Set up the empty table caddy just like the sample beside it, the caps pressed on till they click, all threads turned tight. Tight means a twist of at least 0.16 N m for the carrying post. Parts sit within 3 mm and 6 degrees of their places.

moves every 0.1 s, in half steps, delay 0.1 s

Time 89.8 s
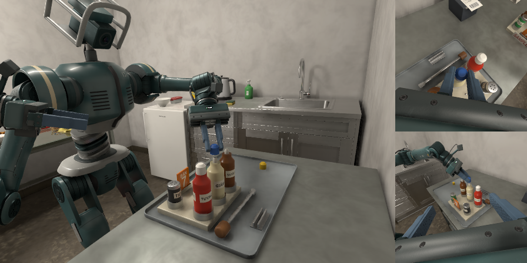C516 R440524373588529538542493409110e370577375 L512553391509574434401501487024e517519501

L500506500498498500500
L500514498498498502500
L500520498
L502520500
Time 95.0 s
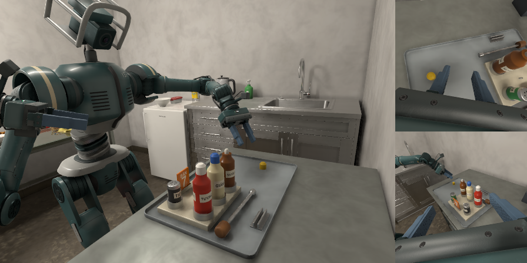C516 R440524373588529538542493409110e371577374 L547568442535574443415500448045e511523548

L550556563500482500500
L535558543500486498500
L517552520500492498500
L505534507500496500500
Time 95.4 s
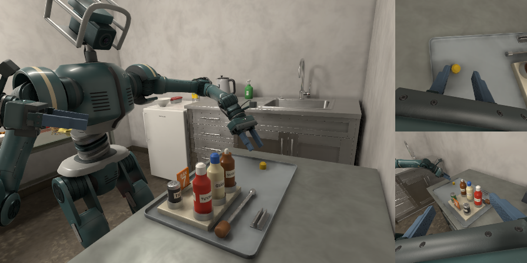C516 R440524373588529538542493409110e371577374 L555578453541574447421500439045e508525552

L502516502
hold
hold
hold
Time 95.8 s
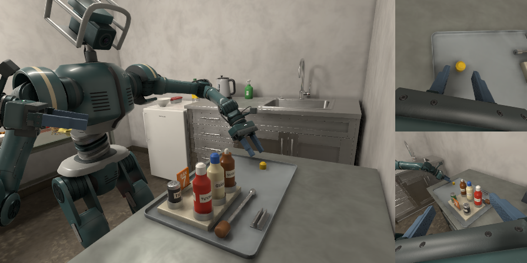C516 R440524373588529538542493409110e371577374 L556582454542574448422500438045e508527552

L505510495
L510522487
L515538480
L520546474
L517540478
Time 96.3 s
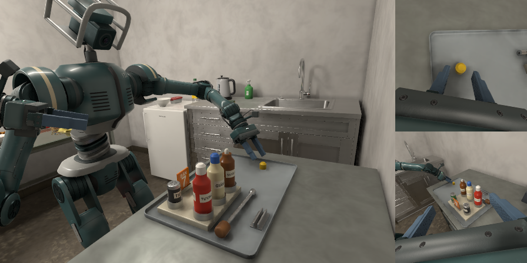C516 R440524373588529538542493409110e371577374 L558588451542574448422500438045e510530547

L512528485
L505512493
L502506498
hold
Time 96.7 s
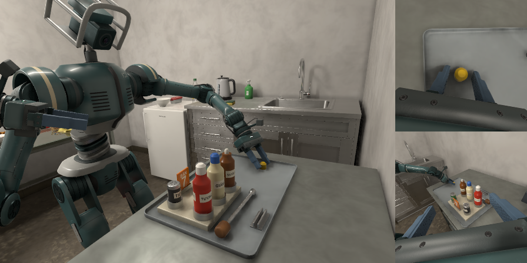C516 R440524373588529538542493409110e371577374 L561593448542574448422500438045e511532544

L500500500
L498498500500498500472
hold
L500500500
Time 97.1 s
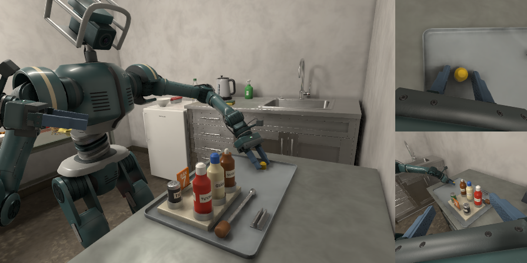C516 R440524373588529538542493409110e371577374 L561593448542574448422500437039e511533544

hold
hold
hold
hold
L500500500500500500490
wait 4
L500490500e502488500
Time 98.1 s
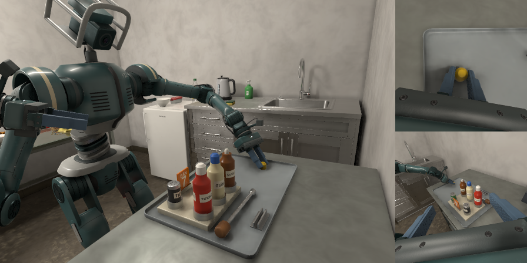C516 R440524373588529538542493409110e371577374 L561593448542574448422500437024e511533544

L500474500
L500450500500502500500
L497430496500504500500
L479422477502510500500
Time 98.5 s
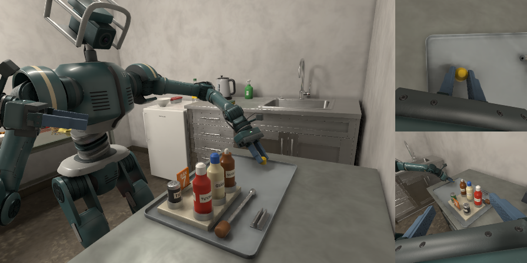C516 R440524373588529538542493409110e370577375 L560584448542574447421500438024e511528546

L459426456502514500500
L443436440500518500500
L438444433500518500500e514484468
L436448431500518500500e515482462
